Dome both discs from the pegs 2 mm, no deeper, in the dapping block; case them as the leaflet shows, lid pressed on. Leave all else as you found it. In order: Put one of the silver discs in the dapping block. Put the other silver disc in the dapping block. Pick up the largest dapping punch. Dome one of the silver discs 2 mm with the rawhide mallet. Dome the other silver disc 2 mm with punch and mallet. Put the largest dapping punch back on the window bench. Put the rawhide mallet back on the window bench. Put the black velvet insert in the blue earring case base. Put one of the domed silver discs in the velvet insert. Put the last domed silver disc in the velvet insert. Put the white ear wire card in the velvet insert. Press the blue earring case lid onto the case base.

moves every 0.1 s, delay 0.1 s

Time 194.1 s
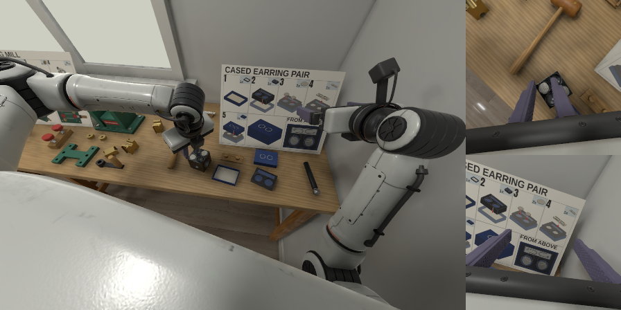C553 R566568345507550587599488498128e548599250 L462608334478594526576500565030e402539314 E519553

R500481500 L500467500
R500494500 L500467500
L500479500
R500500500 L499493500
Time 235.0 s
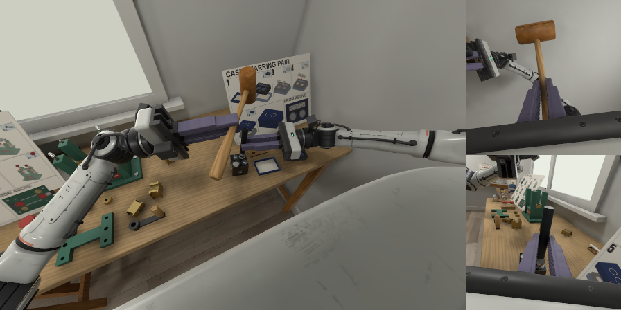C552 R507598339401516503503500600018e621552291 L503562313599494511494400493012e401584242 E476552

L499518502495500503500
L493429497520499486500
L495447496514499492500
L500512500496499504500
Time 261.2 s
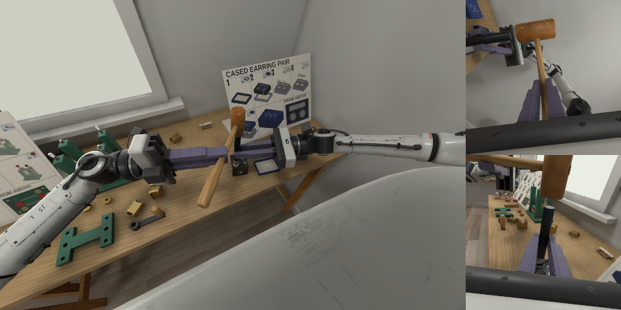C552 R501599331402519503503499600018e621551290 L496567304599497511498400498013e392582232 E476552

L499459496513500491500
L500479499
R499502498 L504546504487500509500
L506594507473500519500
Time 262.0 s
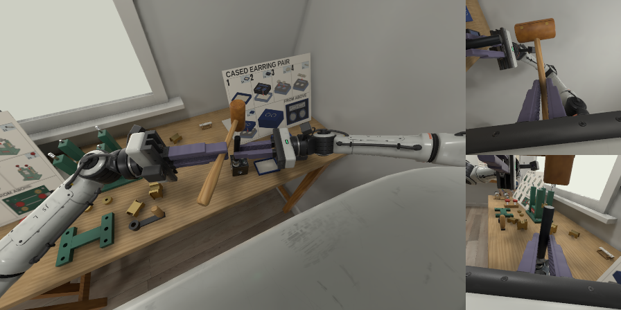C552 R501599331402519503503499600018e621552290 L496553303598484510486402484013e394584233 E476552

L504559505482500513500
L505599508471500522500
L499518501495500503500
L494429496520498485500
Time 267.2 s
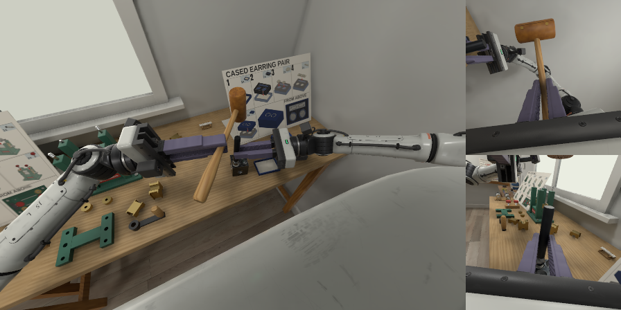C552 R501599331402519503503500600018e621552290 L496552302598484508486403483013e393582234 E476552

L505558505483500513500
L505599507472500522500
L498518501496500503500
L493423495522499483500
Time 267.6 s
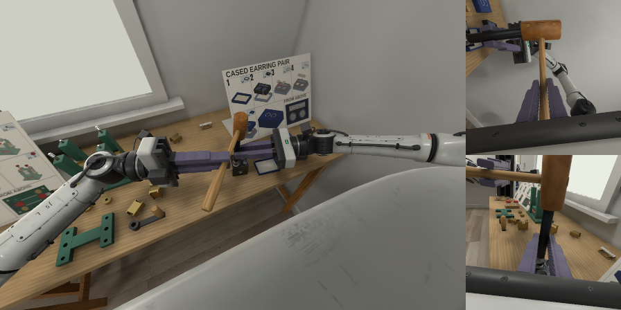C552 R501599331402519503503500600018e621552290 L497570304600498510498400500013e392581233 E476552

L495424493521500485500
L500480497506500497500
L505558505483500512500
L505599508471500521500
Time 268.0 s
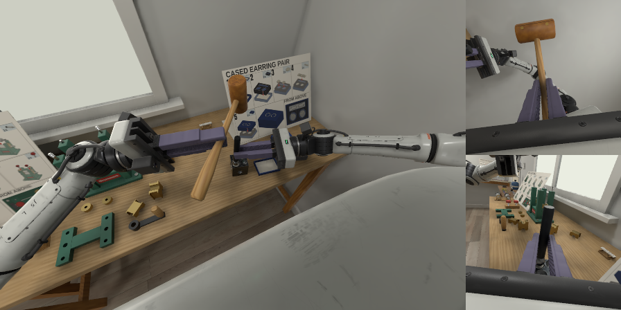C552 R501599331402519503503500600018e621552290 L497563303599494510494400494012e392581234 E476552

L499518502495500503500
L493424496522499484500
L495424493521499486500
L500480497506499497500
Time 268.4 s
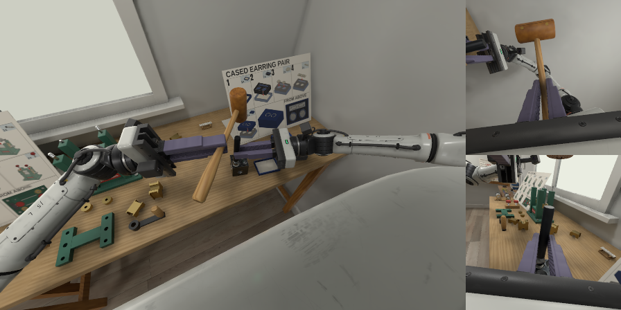C552 R501599331402519503503500600018e621552290 L496552302598484508486402483013e393582234 E476552

L505558505484500512500
L505599508472500521500
L498518501495500503500
L493428496520499485500
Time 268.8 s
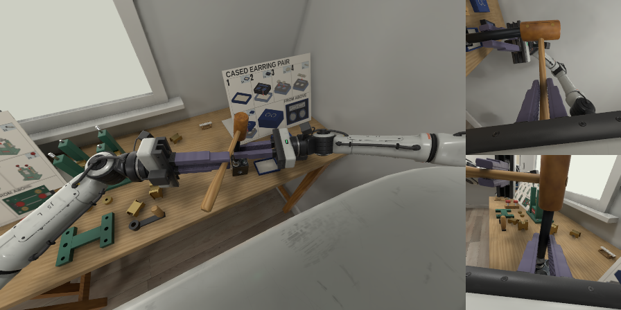C552 R501599331402519503503501600018e621552290 L497570304600497509497400499013e392581233 E476552

L496447495514499491500
L500511499496499505500
L501536503489500509500
L501528503492500506500
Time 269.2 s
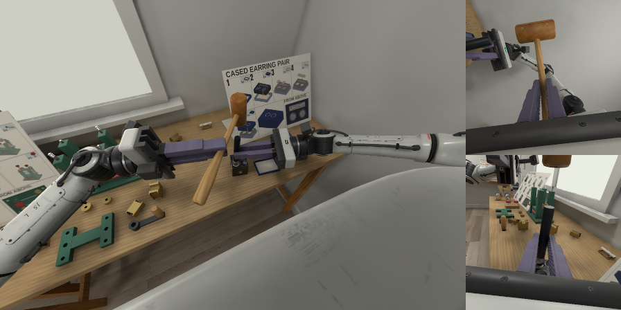C552 R501599331402519503503500600018e621552290 L496564303599495510496400496013e391580233 E476552

L501515501496500503500
hold
L500500500501500500500
hold
L500495500502500499500
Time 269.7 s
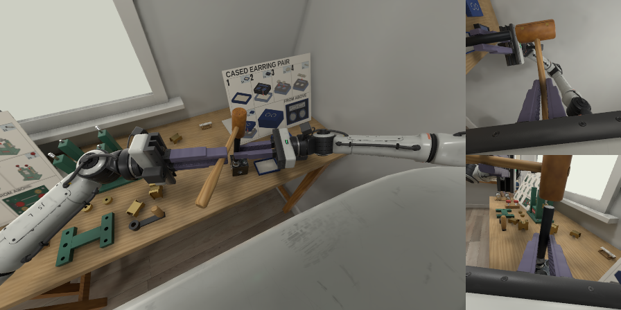C552 R501599331402519503503500600018e621552290 L496569303599499510499400499013e391580233 E476552

R501502499 L499477499507498494500
R501502499500500499500 L498460497512497490500
L499459497512498490500
hold
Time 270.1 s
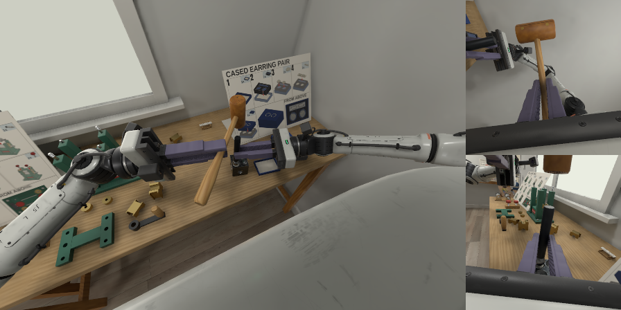C552 R501599331402519503503500600018e621552290 L496557303599488512490401488013e392582232 E476552

L505546505488500509500
L506594508474500520500
L499518502495500503500
L493423495522499484500
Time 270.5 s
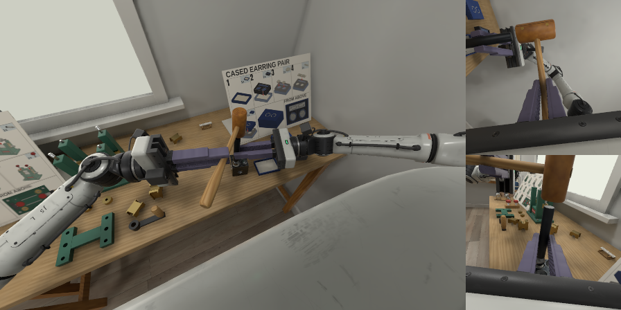C552 R501599331402519503503500600018e621552290 L498574304599501512501400503016e391581232 E476552

L495424492521500485500
L499481497506500497500
L505559506483500513500
L506599509471500521500
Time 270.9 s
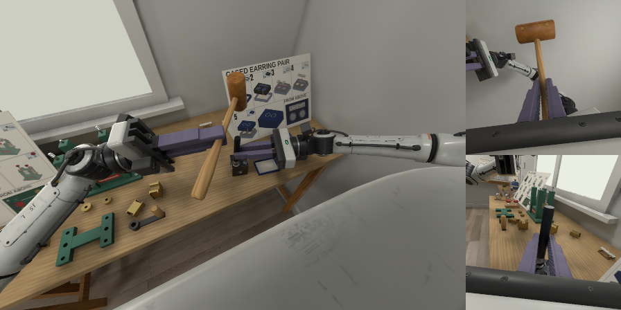C552 R501599331402519503503500600018e621552290 L496556303599487512489402486013e391581233 E476552

L499518502495500503500
L493423495523499484500
L495424492522499485500
L499480497505499497500
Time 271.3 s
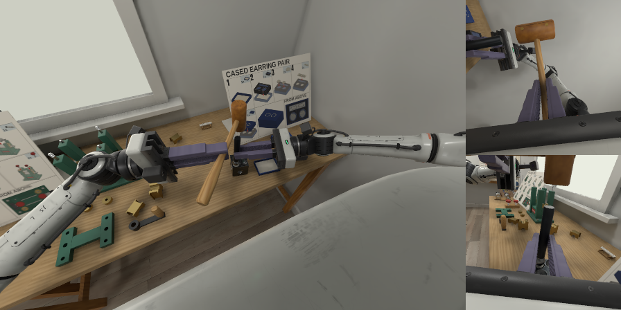C552 R501599331402519503503500600018e621552290 L496553303598484511486402483012e393583233 E476552

L505558505483500512500
L506599508472500521500
L499519502495500503500
L493423495522499484500
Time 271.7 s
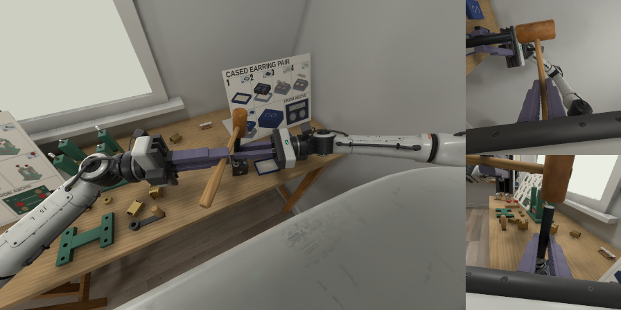C552 R501599331402519503503500600018e621552290 L498574304599501512501400503015e391581232 E476552

L495423493521500485500
L499479497506500497500
L504558505484500512500
L506599508472500521500
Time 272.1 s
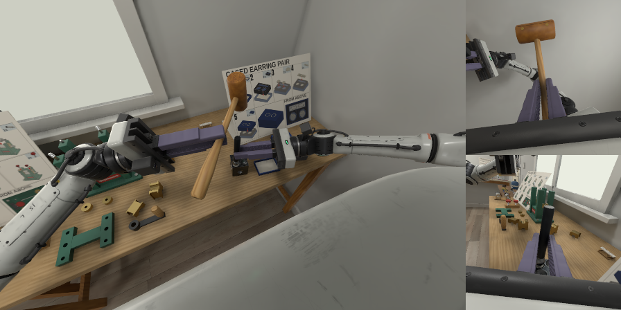C552 R501599331402519503503500600018e621552290 L496556303599487512489402486013e391581232 E476552

L499518502495500503500
L493422496523499484500
L495423493521499485500
L499480497506500496500
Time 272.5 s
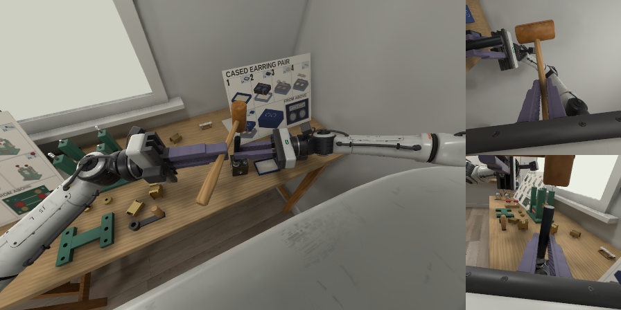C552 R501599331402519503503500600018e621552290 L496553303598484511486402484013e392582233 E476552

L505559505483500512500
L506599508472500521500
L499517502496500503500
L493422495523499484500
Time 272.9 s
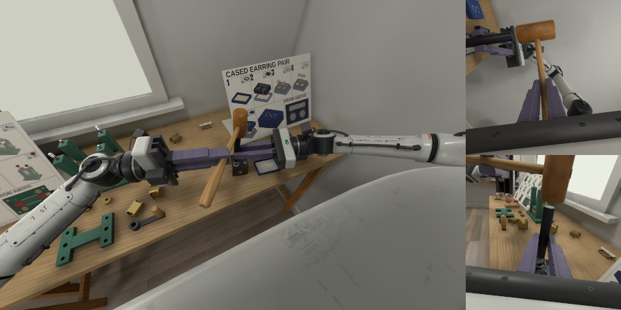C552 R501599331402519503503500600018e621552290 L498574304599501512501400503016e391581232 E476552

L495424492521499485500
L499480497505500497500
L504559506483500513500
L506599509472500521500
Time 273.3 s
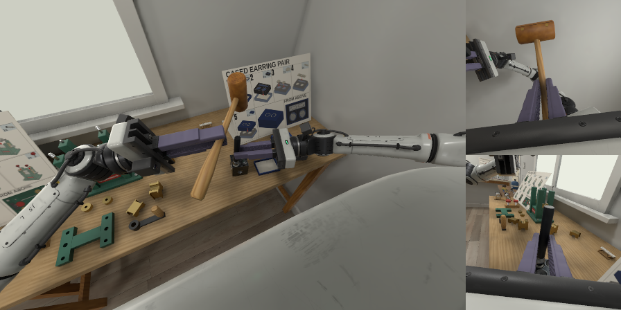C552 R501599331402519503503500600018e621552290 L496556303599487512489402486013e391580233 E476552

L499518501495500503500
L493423495522499484500
L495424493521500485500
L499480497506500496500
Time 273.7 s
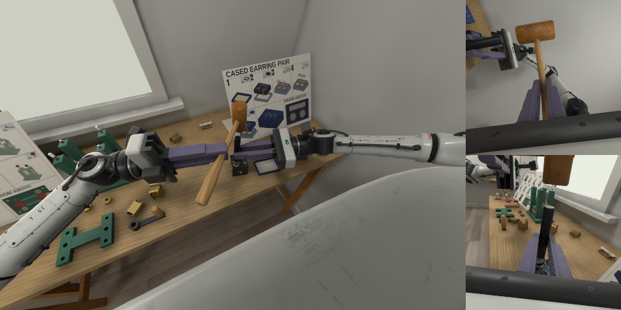C552 R501599331402519503503500600018e621552290 L496553303598484511486402484013e392582233 E476552

L505558505483500512500
L506599508471500521500
L499518502496500504500
L493423495523499484500
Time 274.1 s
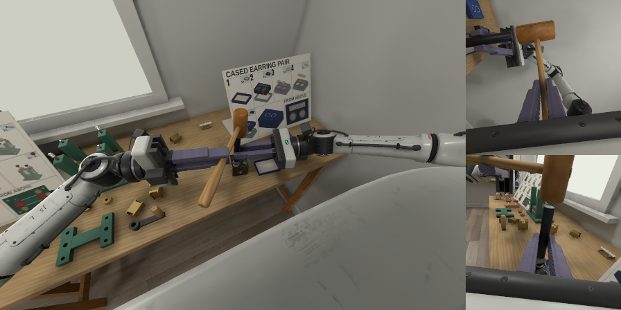C552 R501599331402519503503500600018e621552290 L498574304599501512501400503015e391581233 E476552

L495423493521499485500
L499480497505500497500
L505559505483500512500
L506599508472500521500
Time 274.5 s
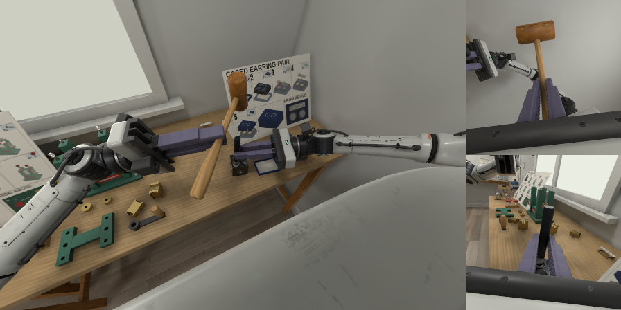C552 R501599331402519503503500600018e621552290 L496556303599487512489402487013e391580233 E476552

L499518502496500503500
L493423496523499484500
L495424493521499485500
L499480497505500497500
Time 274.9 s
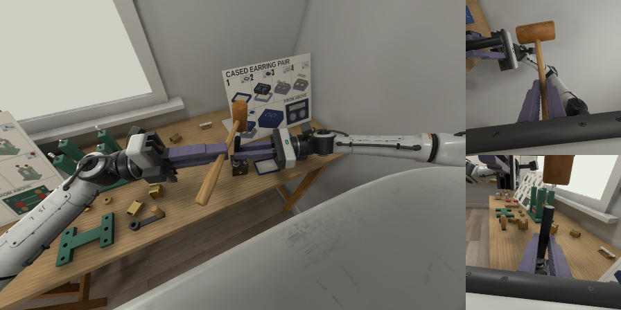C552 R501599331402519503503500600018e621552290 L496553303598484511486402483013e392582233 E476552

L504558505483500512500
L506599508472500521500
L500518501495500503500
L493427496521499485500
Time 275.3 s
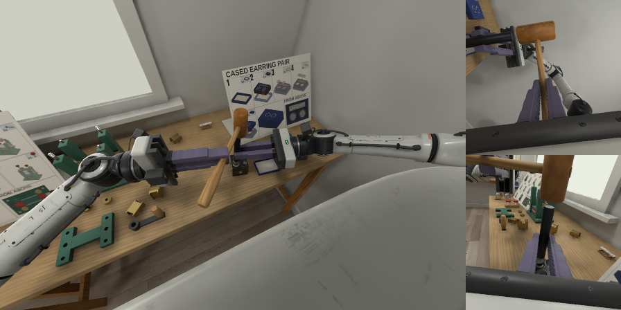C552 R501599331402519503503500600018e621552290 L498574304599501512501400503016e391581232 E476552

L495447494515500490500
L500512499497500504500
L501537503489500508500
L501528503491500506500
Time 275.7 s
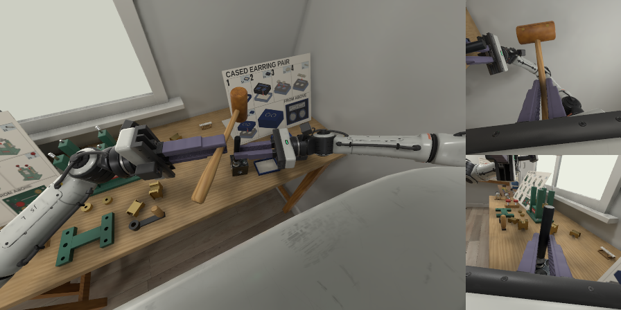C552 R501599331402519503503500600018e621552290 L496563303599493512494400493012e390580232 E476552

L501514501
L500504500
L500500500
hold
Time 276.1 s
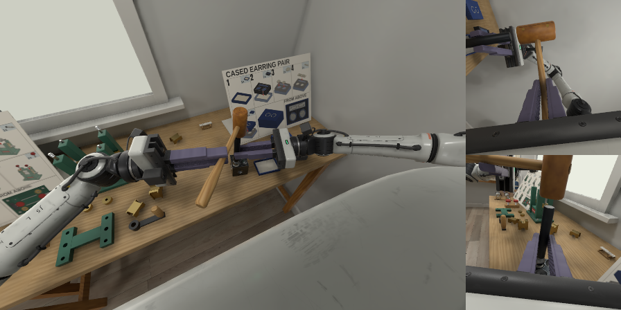C552 R501599331402519503503500600018e621552290 L496568304599498513498400499012e390580232 E476552

hold
hold
L499478498506497495500
R500502499 L498458497512495491500
R500502499500500500500 L498459497512497491500
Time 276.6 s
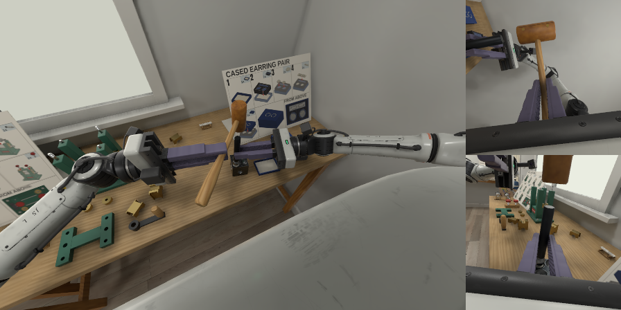C552 R501599331402519503503500600018e621552290 L496559303598490516492401490012e390581230 E476552

L500479499
L504546505487500509500
L506594507474500519500
L500518502496500503500
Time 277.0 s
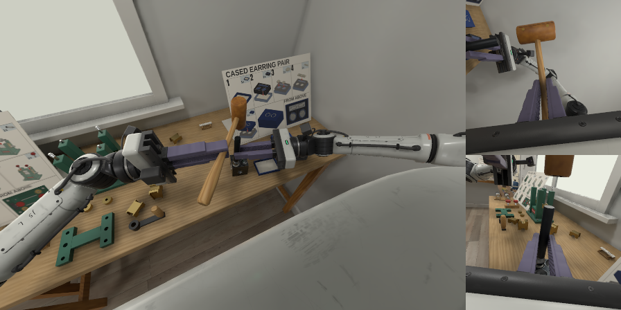C552 R501599331402519503503500600018e621552290 L498573304599502516501400504015e389579231 E476552

L494424496522499485500
L495425493520499486500
L498481497505500497500
L504559505483500513500
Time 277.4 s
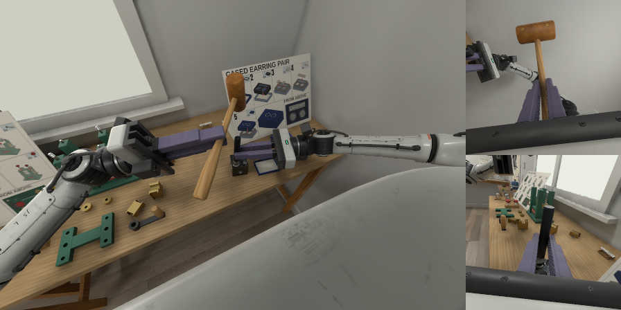C552 R501599331402519503503499600018e621552290 L496553303598484516487402483013e391582231 E476552

L506600508471500521500
L499519502495500503500
L493424495523499484500
L495424493521499486500
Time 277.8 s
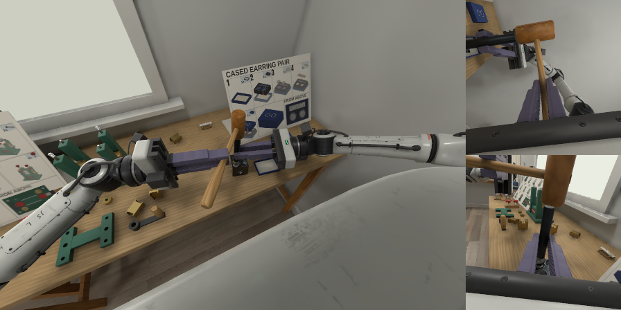C552 R501599331402519503503500600018e621552290 L496558303598488516490401488013e391582230 E476552

L499480498505500497500
L504559506483500512500
L505600508471500520500
L499518502495500503500
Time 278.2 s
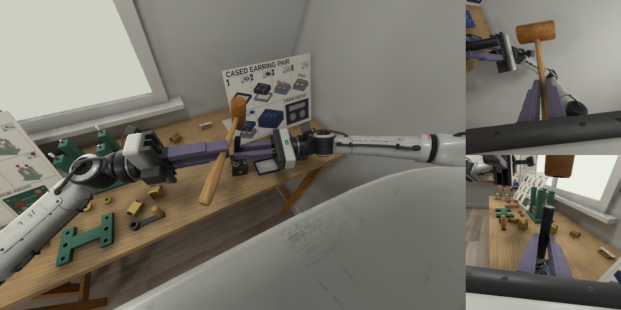C552 R501599331402519503503500600018e621552290 L498573304599502516501400504015e389579231 E476552

L494425496522499485500
L495424493521499487500
L498480497505499498500
L504559505483500513500
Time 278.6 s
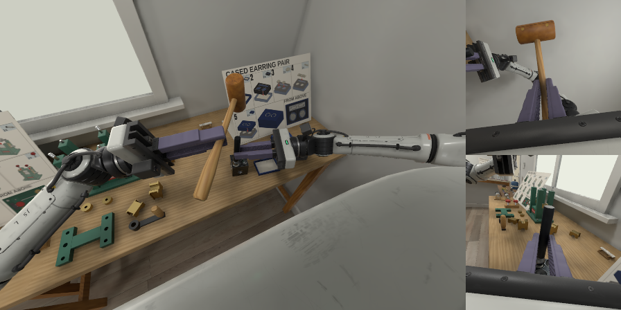C552 R501599331402519503503499600018e621552290 L496553303598485516488402483013e390581231 E476552

L506599508471500520500
L500518502495500503500
L494425496522499485500
L495424494521499486500
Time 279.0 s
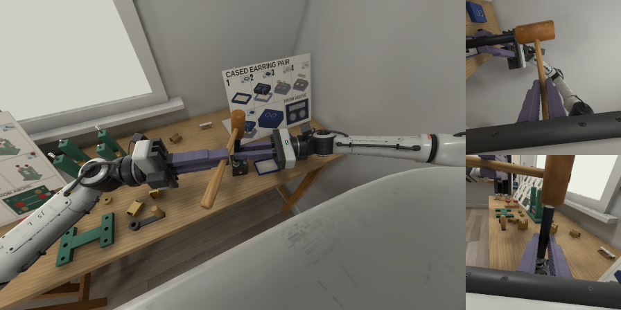C552 R501599331402519503503500600018e621552290 L496558303598488516490401488013e391582231 E476552

L498480498505499497500
L504559505483500513500
L506599507471500521500
L499518502495500503500
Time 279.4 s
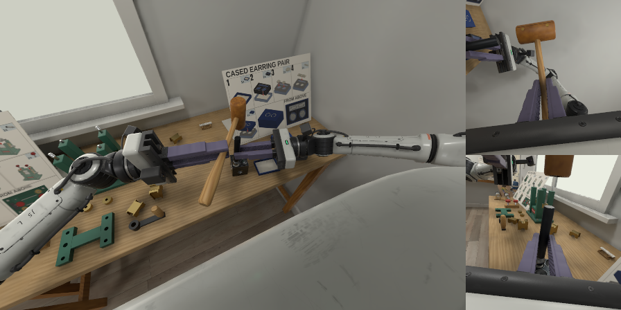C552 R501599331402519503503500600018e621552290 L498573304599502516501400503015e389579232 E476552

L494425496521499485500
L495424494521499487500
L498481497505499497500
L504559505483500512500
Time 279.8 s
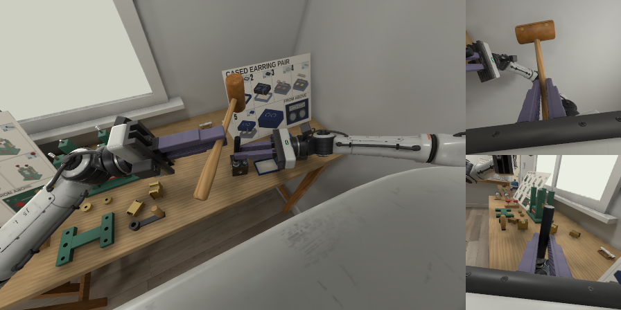C552 R501599331402519503503499600018e621552290 L496553303598485516487402483013e390581231 E476552

L506599508471500521500
L499518502495500504500
L493425496522499485500
L495424494521499486500
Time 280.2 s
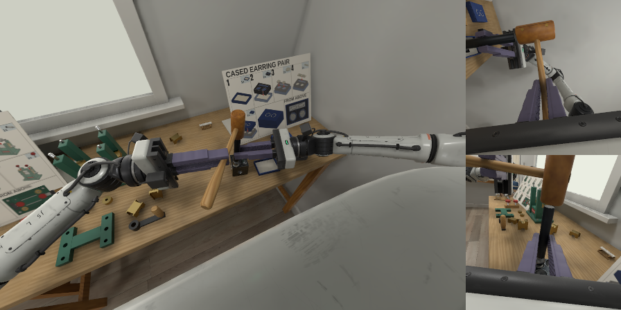C552 R501599331402519503503500600018e621552290 L496558303598488516490401488013e390581231 E476552

L499480497505499497500
L504558505483500512500
L505599508471500521500
L500519502495500503500
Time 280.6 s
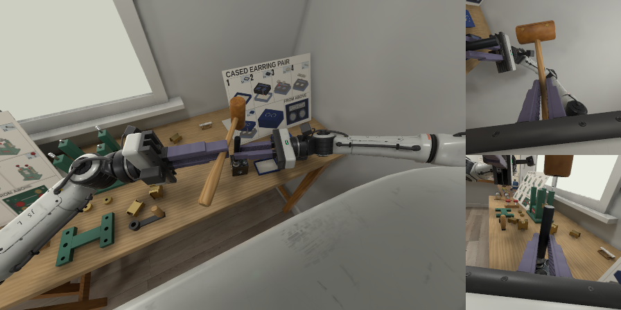C552 R501599331402519503503500600018e621552290 L497573304599502516501400504015e389578232 E476552

L494425495522499485500
L495424493521499487500
L498480498505499498500
L504559506483500512500
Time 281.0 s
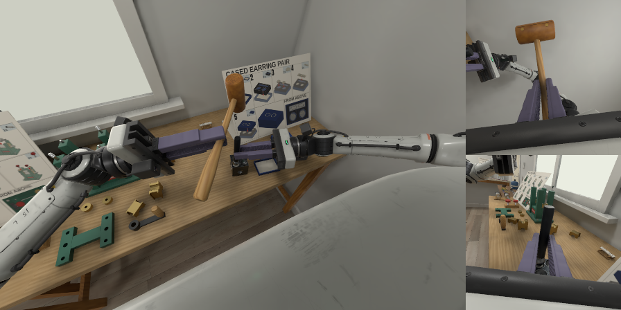C552 R501599331402519503503499600018e621552290 L496553303598485516488402483013e390581231 E476552

L506599508471500520500
L500518501495500503500
L493424495522499485500
L494424493521499486500
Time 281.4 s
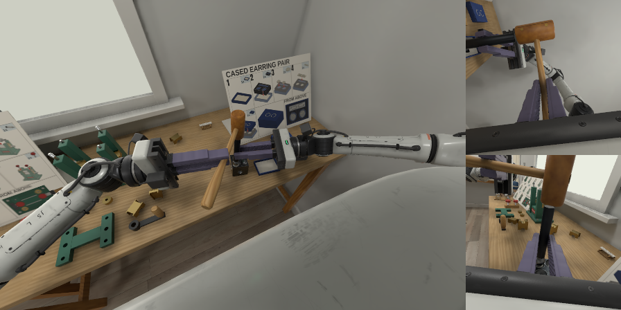C552 R501599331402519503503499600018e621552290 L496558303598488516490401489013e390581230 E476552

L499480498506499497500
L504558506483500512500
L505599508471500521500
L500518501495500503500
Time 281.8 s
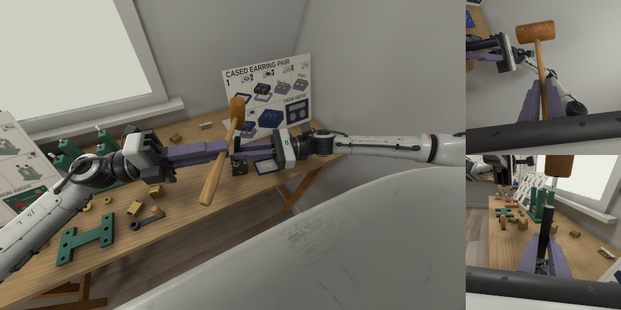C552 R501599331402519503503500600018e621552290 L497573304599502516502400504015e389578232 E476552

L494429495521499485500
L496448495514499491500
L499512500496499505500
L500537503489500508500
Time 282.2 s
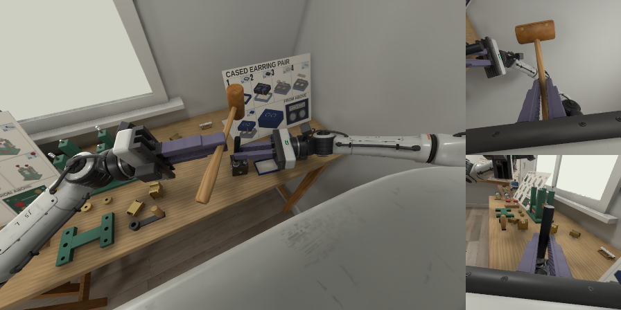C552 R501599331402519503503500600018e621552290 L496561303598492517493401491013e389580230 E476552

L501528502492500506500
L501514501496500503500
L500504500
hold
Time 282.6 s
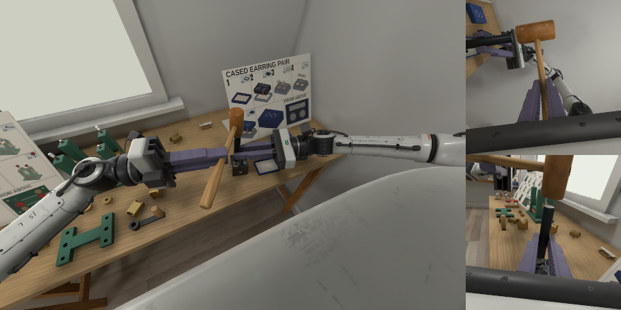C552 R501599331402519503503500600018e621552290 L496569304599499517499400500013e388578230 E476552

hold
hold
L500478499508502495500
R500502500 L499457498514503490500
L498458498513502490500
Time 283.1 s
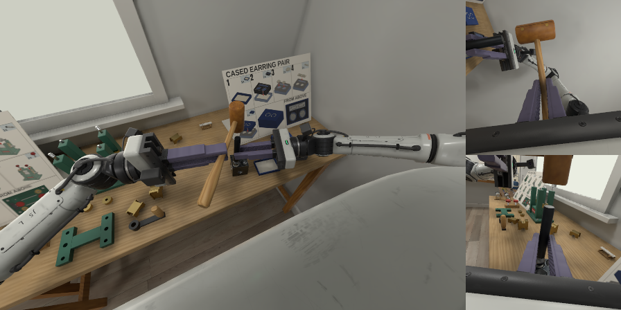C552 R501599331402519503503500600018e621552290 L496559303599490514492401490013e390580231 E476552

L499479499
L504546505488500509500
L507593508474500520500
L500518502495500503500
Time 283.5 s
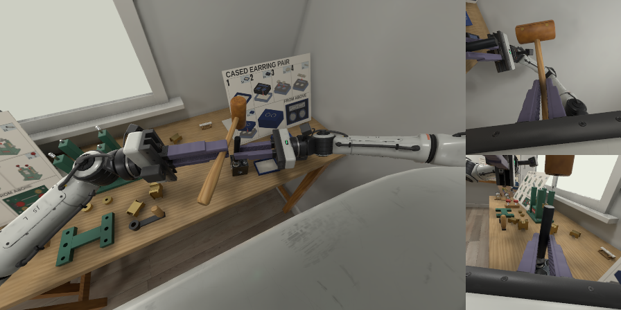C552 R501599331402519503503500600018e621552290 L498573304599502513501400503014e390579233 E476552

L493423495522499484500
L494424492521499486500
L499481497506500497500
L504559506483500512500
